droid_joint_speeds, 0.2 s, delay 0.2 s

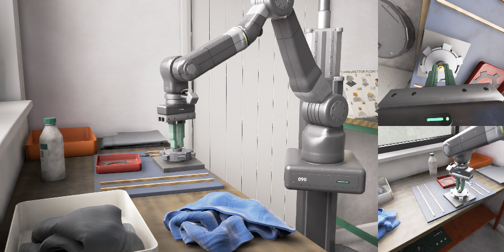R joints 46 42 74 0 64 79, 394 -446 77, 0 0 -100, 82 -58 0, 15. Torso joints 310. Camera 1455 -118 312, -95 -26 -16, -26 97 -1

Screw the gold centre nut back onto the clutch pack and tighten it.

[0.00, -0.03, -0.01, 0.00, 0.04, 0.00, 0.74, 0.001]
